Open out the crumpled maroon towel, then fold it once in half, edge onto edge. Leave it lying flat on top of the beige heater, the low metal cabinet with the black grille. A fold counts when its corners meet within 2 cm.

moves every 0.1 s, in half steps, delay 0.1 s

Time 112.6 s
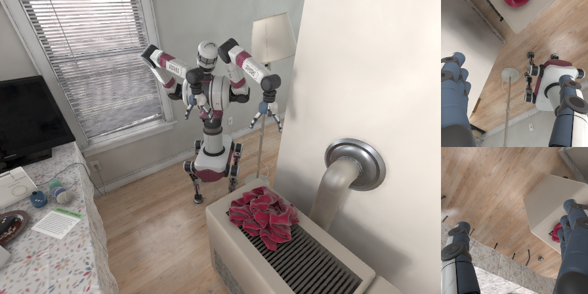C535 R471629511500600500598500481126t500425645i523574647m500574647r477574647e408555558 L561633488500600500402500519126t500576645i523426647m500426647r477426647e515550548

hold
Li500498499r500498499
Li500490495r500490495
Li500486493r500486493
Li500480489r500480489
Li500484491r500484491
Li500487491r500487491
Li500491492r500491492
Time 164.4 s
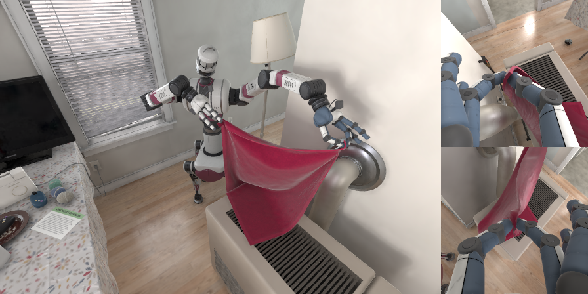C535 R498605453572559464479469407000t500488644i523577645m500505648r477577645e405606523 L606602397528559424404519479000t500499641i523422645m500484646r477422645e566580516

R469504432486520500500t500523488m500462473 L502498497496498502500
R472502442487516501500t500526485m500459468 L503498500496498502500
R479500454489514502500t500528483m500456464 L503498500
R484502464490512500500t500526485m500458468 L503500500499498502500
R488502475493508500500t500520489i500498501m500465476r500498501
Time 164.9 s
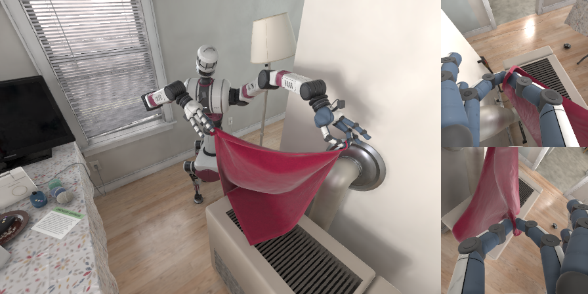C535 R491606438566555449467460414000t500489644i523577645m500505648r477577645e405606523 L607602397528557423404517477000t500499641i523422645m500484646r477422645e566580516

R493502485t500515494i500496501m500473484r500496501 L500500500
R498498496t500513495i500498501m500476486r500498501
hold
Ri500502499r500502499
Ri500502499m500475486r500502499
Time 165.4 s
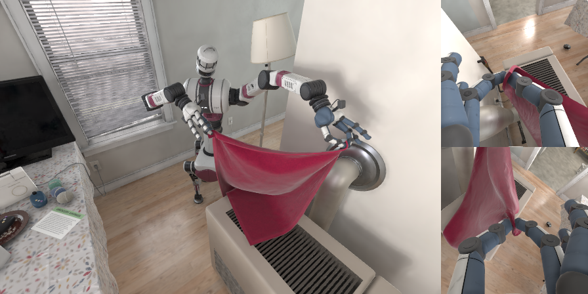C535 R490606435564553445464458417000t500489644i523575646m500506648r477575646e406607523 L607602397529557423404516476000t500499641i523422645m500484646r477422645e566581516

hold
R496496502 L496496499
R491490503500502500500 L487492498497502500500
R479482505 L475486497
R471476507498502499500 L466478496496504499500
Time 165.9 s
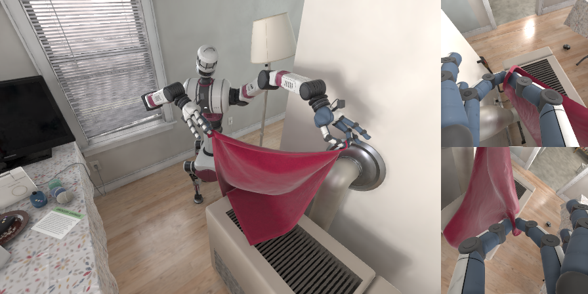C535 R489605435564554445464458417000t500489644i523577645m500506648r477577645e405606523 L606601396528557423404516477000t500499641i523422645m500484646r477422645e565580516

R460468509 L455472491493506500500
R454462510500502497500 L445468488492508501500
R448456512501504498500 L435462489492508501500
R439450514500504500500 L426454487490510500500
R433444516498504499500 L420452486490510500500
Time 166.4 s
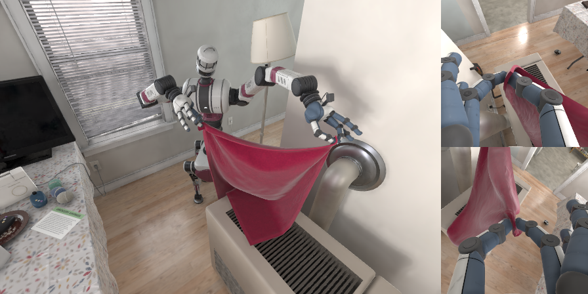C535 R478597437563552443461458418000t500489644i523577645m500506648r477577645e398603526 L593594394523552418403514481000t500499641i523422645m500484646r477422645e560575518

R433444516498504499500 L418454484489510502500
R433446516498504499500 L418454484489510502500
R433444516498504499500 L420454486489510502500
R431448518500504500500 L419456487489512502500
R429454519500504500500 L418460489489512502500
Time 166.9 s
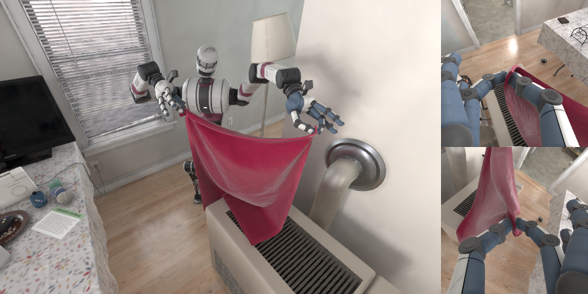C535 R461582441562551440458457420000t500489644i523577645m500506648r477577645e388597531 L572581390515544412401511488000t500499641i523422645m500484646r477422645e552572518

R429458519501506498500 L416464491489512502500
R427462520501506498500 L411466494491512503500
R425468523502506501500 L413472498491512503500
R426474526502506501500 L412476500491512503500
R425476528502506501500 L410480500492512504500
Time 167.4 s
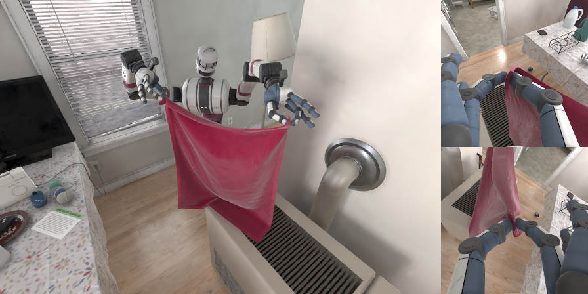C535 R441572446559551438454458422000t500489644i523577645m500506648r477577645e380593537 L549572388505536407400509498000t500499641i523422645m500484646r477422645e543570519

R423480527502506501500 L407482504494512505500
R422484528503506502500 L406486505494514505500t500478485
R423484529504508501500 L406486505491514506500
R423484529504508501500 L409486505491514506500
R422486528503508502500t500513494 L406486505494514505500
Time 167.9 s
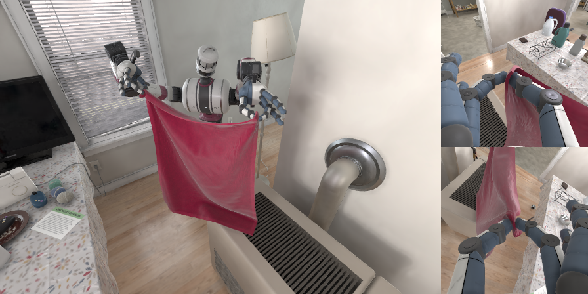C535 R421567454555553435450459424000t500489644i523577645m500506648r477577645e370592545 L524567388493530405400505509000t500499642i523422645m500484646r477422645e535568521

R422486528503506502500 L407488504494512505500
R422486528503506502500 L407488504492512504500
R426488529504506501500 L412490504492512504500
R436494526504506501500 L420494503494512505500
R448502522504506501500 L432504499497510505500
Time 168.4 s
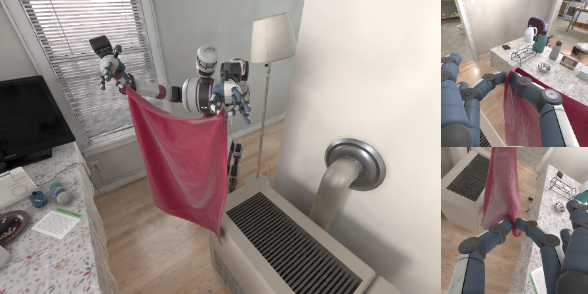C535 R401564461550556434446460426000t500489644i523577645m500506648r477577645e364590552 L500564390482523404402501519000t500499642i523422645m500484646r477422645e526569521

R460512516504506501500 L447514495498508503500
R478524511506504502500 L464526492500506500500
R493536507506502502500 L481534489503504500500
R512546504507500500500 L497546483506502499500
R526556498508498499500 L510556478506498499500
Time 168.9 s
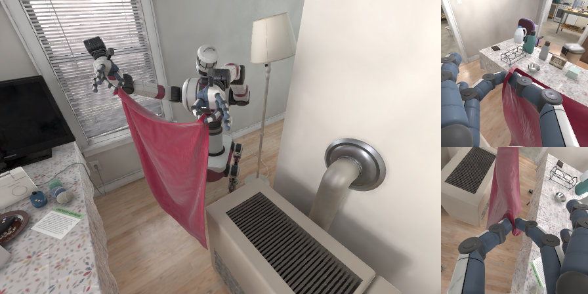C535 R392568465547559435443463426000t500489644i523577645m500506648r477577645e359593556 L487569388475522406403499525000t500499642i523422645m500484646r477422645e521574518

R539566493510498500500 L524566476507496497500
R547572489510498500500t500515493m500473484 L534572475509496497500
R553572491508496499500t500513494m500475485 L542572475511494495500
R557572491508496499500t500516492m500471482 L546572476511494495500
R560568491508494499500t500519490m500467478e503534478 L548568477511494495500
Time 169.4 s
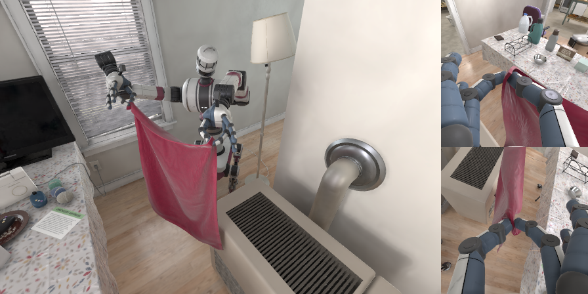C535 R402586464548564440445470423000t500489644i523577645m500506648r477577645e355601555 L493586382479530407402500522000t500499642i523422645m500484646r477422645e523579513

R565562491508492499500t500522488m500463474e508528479 L554562479509492497500
R571556493508492499500t500520489m500465476e512520476 L558556480508492496500
R573550497507492500500t500516492i500499500m500471482r500499500 L562548485506492495500
R579546499508490499500t500519491i500499500m500467479r500499500 L568544486507490497500
R584538498507486497500t500513494m500475486 L570538488507490497500
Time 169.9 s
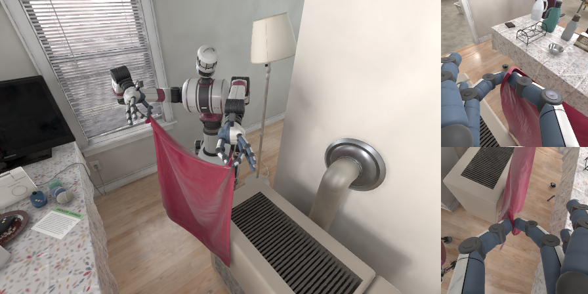C535 R422603462553568449450476417000t500489644i523576646m500506648r477576646e359608548 L510604376487538409401502515000t500499642i523422645m500484646r477422645e529586508

R587532502505486496500t500516492i500501500m500471482r500501500 L575534491505490496500
R587528505507486497500t500513494m500475486 L579528494505490496500
R588524507507484497500 L582522498505490496500
R589520508505484496500 L579518502508490496500
R590516514503484495500 L580514507508490496500
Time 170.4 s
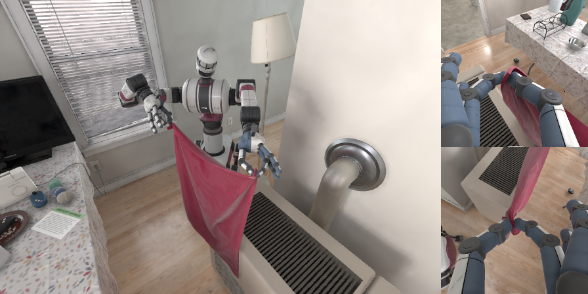C535 R442610462559569459460482410000t500489644i523577645m500506648r477577645e366609541 L528611374495543410400504507000t500499642i523422645m500484646r477422645e535588506

R589512518503482495500 L581510510509490497500
R589508523503480495500 L582506516509490497500
R588504527503480495500 L582504518512490496500
R589500530503480495500 L582500523513490495500
R589498530505480493500 L582496526512490496500
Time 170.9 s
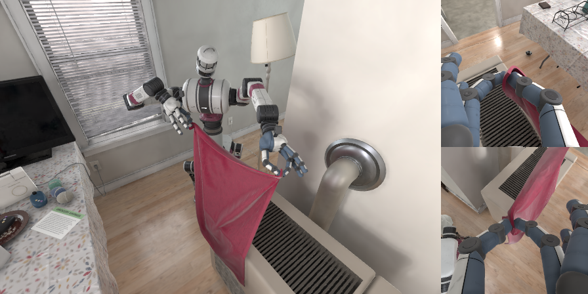C535 R466614468568568472475486404000t500489644i523577646m500506648r477577646e376610533 L550614377504550414400507499000t500499642i523422645m500484646r477422645e543587507

R583498528505482493500i500501500r500501500 L577496527512492496500
R573498529502484494500 L569496524512492496500
R562498523501486496500 L558496518509494497500
R551498521502488497500 L547496516507494497500
R540498516502490497500 L537498514507496497500
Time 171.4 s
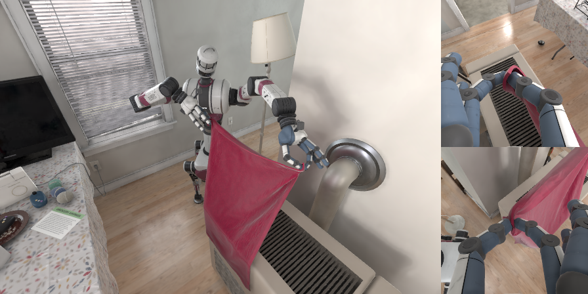C535 R488613476574566486490490401000t500489644i523578645m500506648r477578645e389610527 L570613384512559420401510493000t500499642i523422645m500484646r477422645e551585509

R528498512502492497500 L528496509504496498500
R517498507 L515498506503498500500
hold
R500500500498500499500
hold
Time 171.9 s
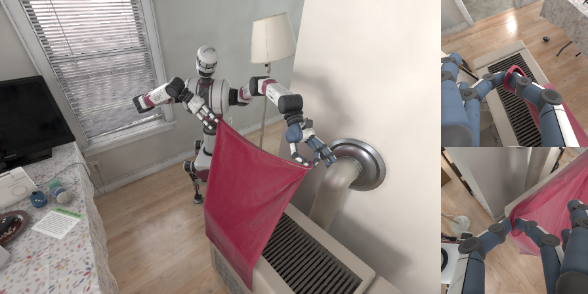C535 R494613478576565490495491401000t500488644i523578645m500506648r477578645e392611525 L575613386514561422401511491000t500499642i523422645m500484646r477422645e553586509

L500500500
R500498500
R505496503500498500500 L505498503501498498500
R510496507 L508496506
R515494510501496498500 L515492510504500498500
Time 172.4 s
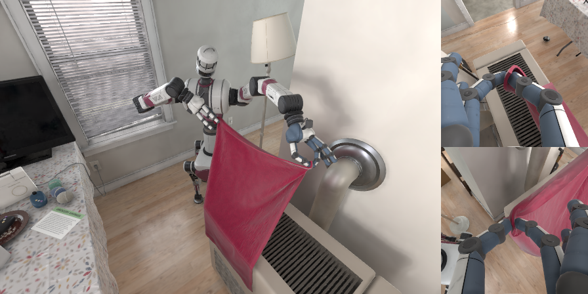C535 R494613478576564490495491401000t500488644i523578645m500506648r477578645e392611525 L576613386515562423401512490000t500499642i523422645m500484646r477422645e553585509

R520492514501494498500 L521490515504500498500
R526488518501494498500 L526488518504498498500
R533486523503494500500 L533486523505498496500
R534486524504492498500 L537484524505498496500
R536486525502492497500 L537486524505498496500e523490509
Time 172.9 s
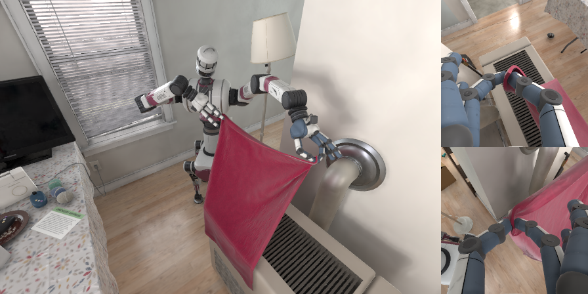C535 R500610482577564494499492400000t500488644i523578645m500506648r477578645e396609524 L581610390517564425402514490000t500499642i523422645m500484646r477422645e555583511

R534486524502492497500 L534486524507498497500
R534484524501492498500 L534484524507498497500
R531486522501492498500 L531484522505498496500
R526488518501494498500 L526488518504498498500
R518492513501496498500 L518492513504498498500
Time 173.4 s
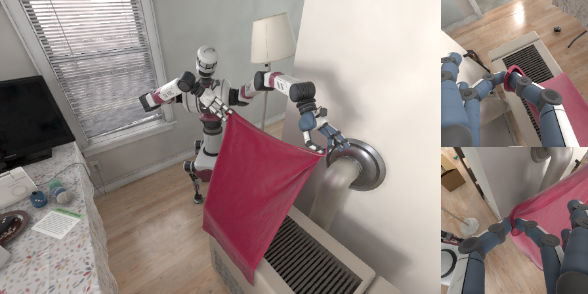C535 R509607488578562501506494400000t500488644i523578645m500506648r477578645e403608523 L590607396520567428402517489000t500499642i523422645m500484646r477422645e560581514

R513494509501496498500 L515494510
R508496506 L508496506
hold
hold
hold
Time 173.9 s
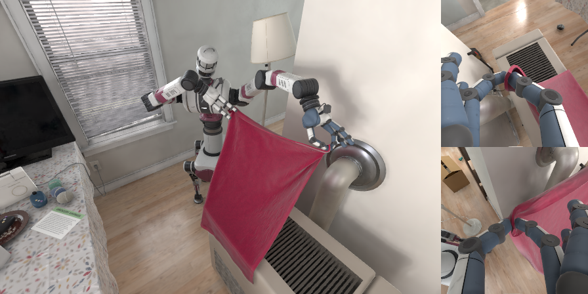C535 R513605491579562504509495401000t500488644i523578645m500506648r477578645e406607523 L594605398521568430402518489000t500499642i523422645m500484646r477422645e561580515

R503500502 L503498502501498498500
R507498505 L508496506
R510496507 L510496507503500500500
R509496509 L510496507503500500500
R508496506 L508496506
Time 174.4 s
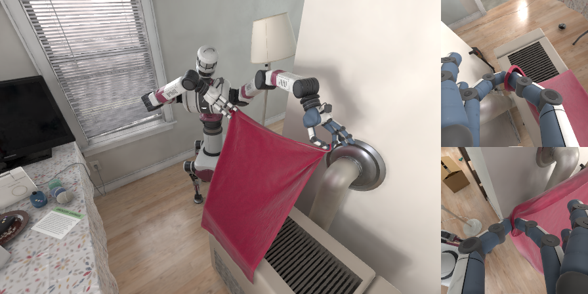C535 R514605491579562504509495401000t500488644i523578645m500506648r477578645e406607523 L595605399522569431403519488000t500499642i523422645m500484646r477422645e562580515

R508496506 L508496506
R508494506 L508494506501500498500
R508496506 L508494506
R505498503 L505498503
hold
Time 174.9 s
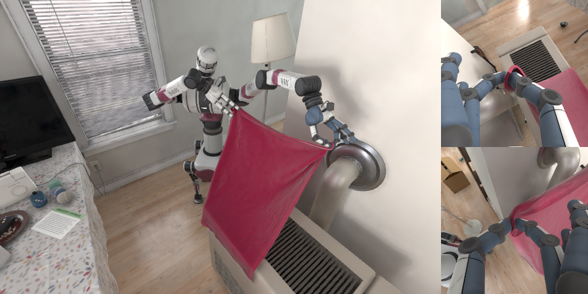C535 R516604493579562504509495401000t500488644i523578645m500506648r477578645e408606523 L597604401522569431403520489000t500499642i523422645m500484646r477422645e563580516

hold
R499498502
hold
hold
hold
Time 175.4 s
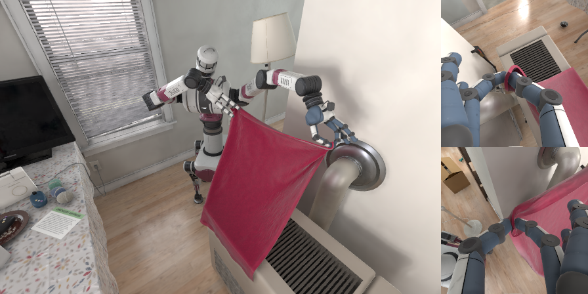C535 R516604493579562504509495401000t500488644i523578645m500506648r477578645e408606523 L597604401522569431403520488000t500499642i523422645m500484646r477422645e563580516

R503498502 L503498502
R507498505 L507496505501498498500
R508496506 L510496507
R508496506 L508496506
R508496506 L508496506
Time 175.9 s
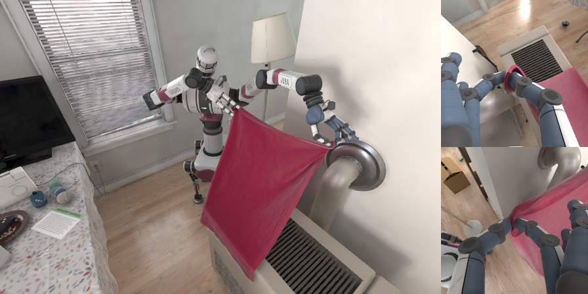C535 R517603494579562504509495401000t500488644i523578645m500506648r477578645e409605523 L599603402523569432403521488000t500499642i523422645m500484646r477422645e563579516

R508496506 L508496506
hold
L502500501501500498500
hold
hold
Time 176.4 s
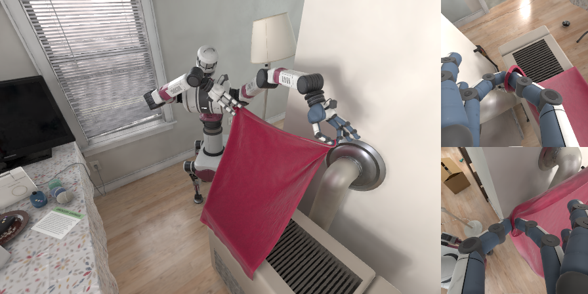C535 R519603495579562504509495401000t500488644i523578645m500506648r477578645e410604523 L600603403524570432403521488000t500499642i523422645m500484646r477422645e563579516

hold
R504498505 L504496505
R508496506 L508496506
R511494508 L511494508
R511496508 L511494508501498498500
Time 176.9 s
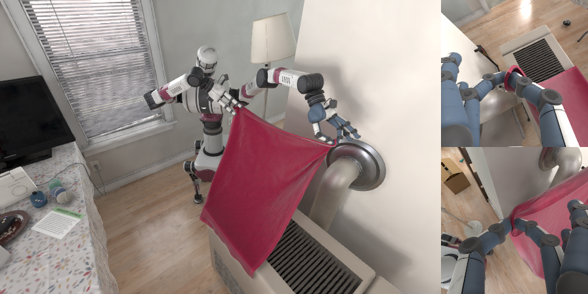C535 R519603495579562504509495401000t500488644i523578645m500506648r477578645e410604523 L601603403524570432403521488000t500499642i523422645m500484646r477422645e564579517

hold
hold
hold
hold
R504496505 L503496502
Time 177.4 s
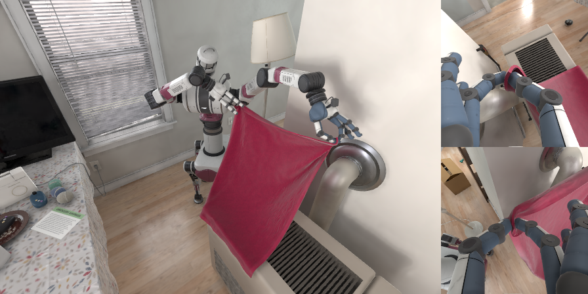C535 R521602496579562504509495401000t500488644i523578645m500506648r477578645e411604523 L602602404525570433403522487000t500499642i523422645m500484646r477422645e564578517

R507492507 L507494505
R510490507 L510492507
R508492506 L510492507500500497500
hold
hold
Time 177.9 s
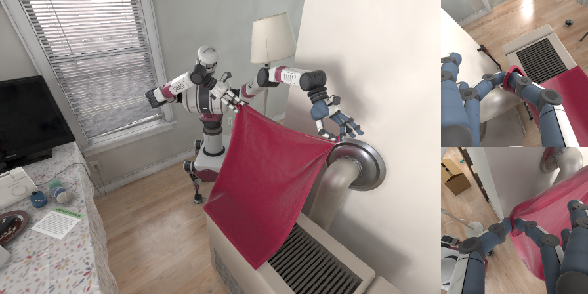C535 R523601497579562504509495401000t500488644i523578645m500506648r477578645e412602523 L604600405525569433403523487000t500499642i523422645m500484646r477422645e565578518

R500500500
hold
hold
R499514502 L497514500503502500500
R500534503 L495532497506502502500
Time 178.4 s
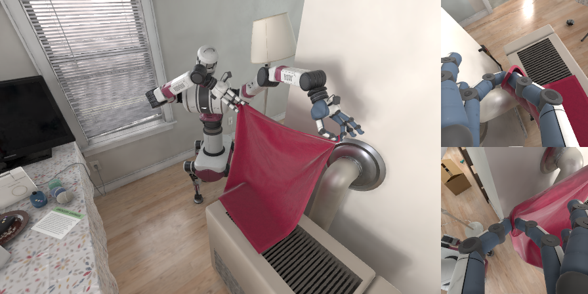C535 R523601498579562504509495401000t500488644i523578645m500506648r477578645e412603523 L604600405525569433404523487000t500499642i523422645m500484646r477422645e565577518

R502556504 L493554493509504501500
R504570505 L491568491512506501500
R503578507 L490574493513506502500
R501578506 L487574494513506502500
R499578504t500515493m500473484 L487574491514506500500
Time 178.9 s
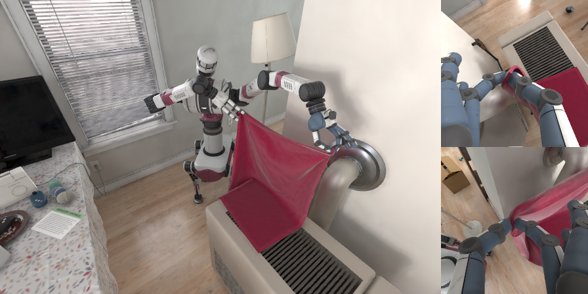C535 R523615499579562504509495401000t500488644i523578645m500506648r477578645e409611521 L602615404522575438403523493000t500499642i523422645m500484646r477422645e565582515

R499578504t500514494m500475486 L487574491514506500500
R494574501499502502500 L482572487510504502500
R491570499 L476570486507502505500
R483568496498504503500 L469566481
R479566492497506505500 L466564479499500504500
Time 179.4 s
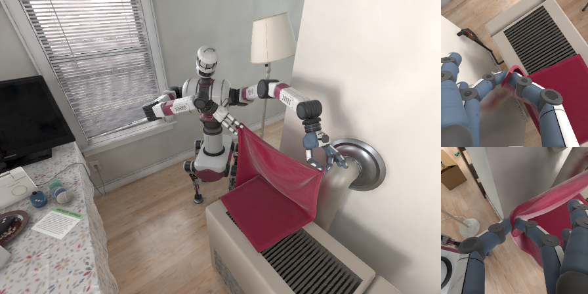C535 R522637499578562502508494400000t500488645i523578645m500506648r477578645e403623521 L596636401518582445402521499000t500499642i523422645m500484646r477422645e563592508

R477564491495508507500 L461562475498500506500
R474562489497508508500 L458560476498500506500
R473560486497508508500 L457560475497498505500
R470558484497508508500 L455560474495498507500
R467556484496510509500 L455558474493498507500
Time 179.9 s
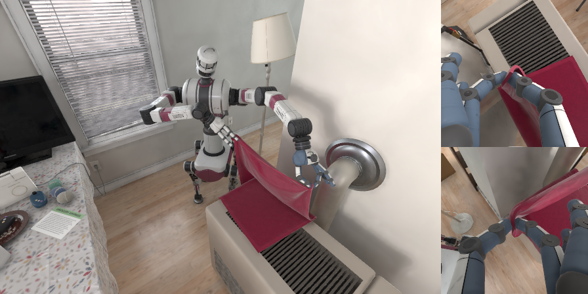C535 R516652496575566495501491400000t500488645i523578645m500506648r477578645e398627522 L587651395515582444401517499000t500499642i523422645m500484646r477422645e560598504

R464554482498512510500 L453554472493498507500
R460550480499512512500 L450552470490496508500
R462548478499510512500 L450552470490496508500
R468538483499508509500 L458542476491496506500
R478528487500508507500 L473530483492498504500
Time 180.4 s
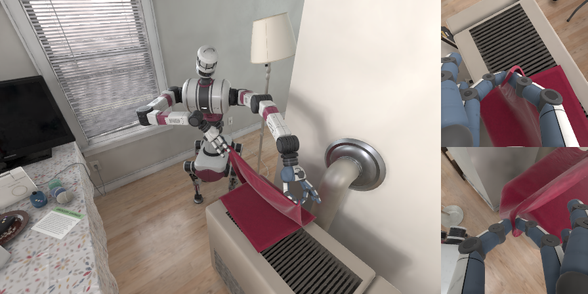C535 R507667491568572487493489401000t500489644i523578645m500506648r477578645e392629523 L574665387511578439401510495000t500499642i523422645m500484646r477422645e554607500

R487514494 L486514492
hold
hold
hold
L501500498
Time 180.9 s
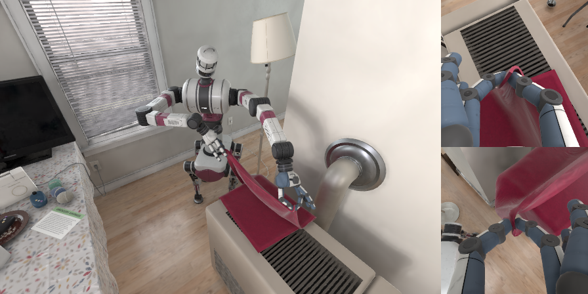C535 R504670489565575485490489401000t500489644i523578645m500506648r477578645e390629524 L570669385511577436401508493000t500499642i523422645m500484646r477422645e552610499

R500510500 L500512497
R500528497503500500500e496512488 L500536497503500500500e498512489
R500546497e493526475 L500558497e494508481
R498558496503500500500e490534469 L498572496504500501500e490508476
R500554497e490532469 L500558497e490502479
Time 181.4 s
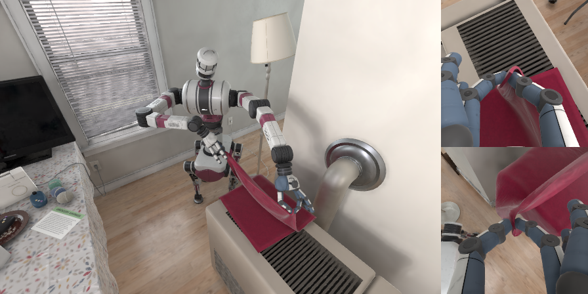C535 R504676489565575486489490401000t500489644i523578645m500506648r477578645e390632522 L570677385511578438401509494000t500499642i523422645m500484646r477422645e552613497

R500544503500500500500e492530470 L500542503500500500500e493500483
R500538503e493530471 L502536501e493500485
R500536500e493528471 L500534500e493502485
R500532500e493524471 L500530500e494500488
R500528503e495516472 L499520502497500500500e492498490
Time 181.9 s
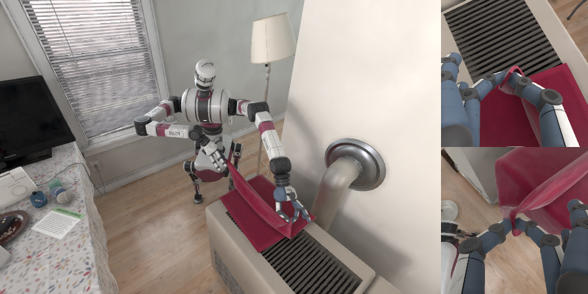C535 R504689489565575486489491401000t500489644i523578645m500506648r477578645e388641514 L570690385511578438401509494000t500499642i523422645m500484646r477422645e549613492

R500520503497500500500e497508473 L502510501e493494495
R502506501494500501500e499492484 L502492501497500500500e494490501
R500496503e501484496 L502486501
L499488502
R499502502
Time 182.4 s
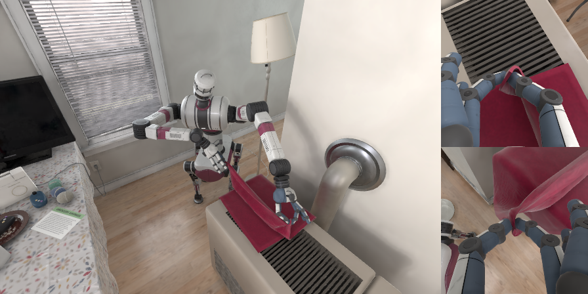C535 R504693489565575484489488401000t500489644i523578645m500506648r477578645e387641509 L571691385510576436401508494000t500499642i523422645m500484646r477422645e548611492

hold
hold
R493506500500502503500 L490506498498496499500
R486516495499504504500 L479518492498490499500
R475528490500506507500 L465532483497486498500
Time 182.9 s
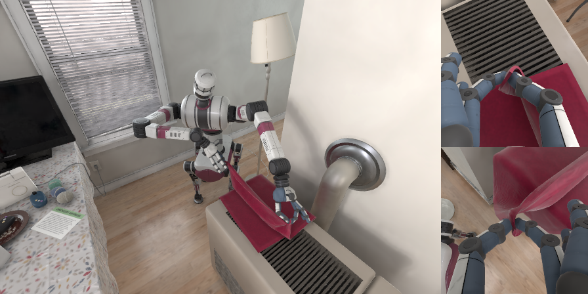C535 R503693489564575484489488401000t500489644i523578645m500506648r477578645e387641509 L570692385511576436401508493000t500499642i523422645m500484646r477422645e547612491

R469532488500508510500 L458536480497482498500
R466532489499510512500 L455536481495480497500
R466532489499510512500 L453536480495480497500
R466532489499508512500 L455536481495480497500
R469530488500508510500 L457534482497482498500
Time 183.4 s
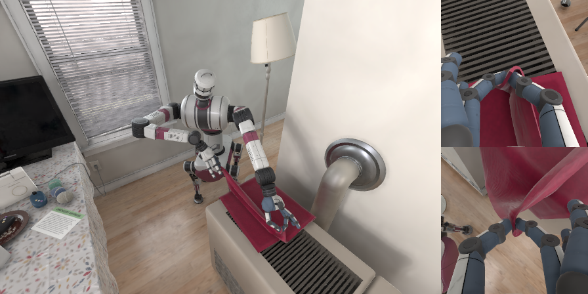C535 R495701486556580479483487402000t500489644i523578645m500506648r477578645e385641510 L560700380523574437403510477000t500499642i523422645m500484646r477422645e528622486

R472526491500508510500 L459532486498484496500
R474526492500508510500 L463528486496486495500
R476522493500508510500 L465526488495488497500
R477520494500506510500 L468526487497488498500
R477520494502506511500 L468526487498488496500
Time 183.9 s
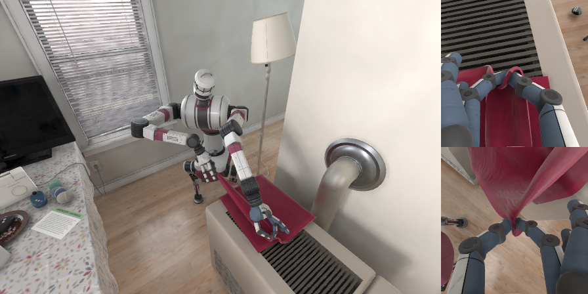C535 R488708484547585476477485404000t500489644i523578645m500506648r477578645e384641510 L549708376533571438408511463000t500499642i523422645m500484646r477422645e513637484

R479520492503508509500 L468524487498490496500
R482518495501506508500 L472520491497492498500
R486512495501504506500 L483514493497494498500
R492506497 L491508496498496499500
hold
